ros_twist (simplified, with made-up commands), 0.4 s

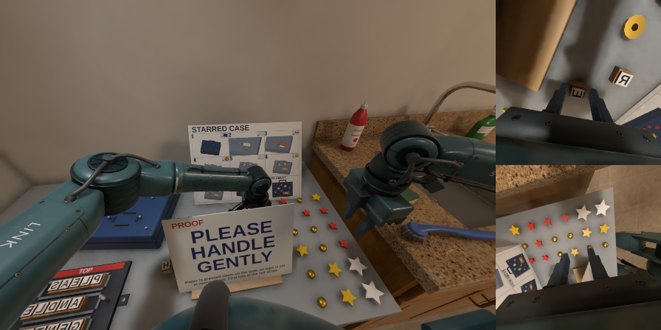R 303 -291 194, 0 0 -100, -100 1 0, 35. L 434 -91 25, -1 -1 -100, 96 28 -1, 42. Base. Camera 114 -14 547, 77 -12 -62, -16 -99 0

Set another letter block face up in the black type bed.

right_twist: {linear: {x: 0.000, y: 0.000, z: 0.000}, angular: {x: 0.00, y: 0.00, z: 0.00}}
right_gripper: {position: 0.035}
left_twist: {linear: {x: 0.001, y: -0.001, z: -0.004}, angular: {x: 0.02, y: 0.00, z: 0.00}}
left_gripper: {position: 0.002}
cmd_vel: {linear: {x: 0.000, y: 0.000}, angular: {z: 0.000}}
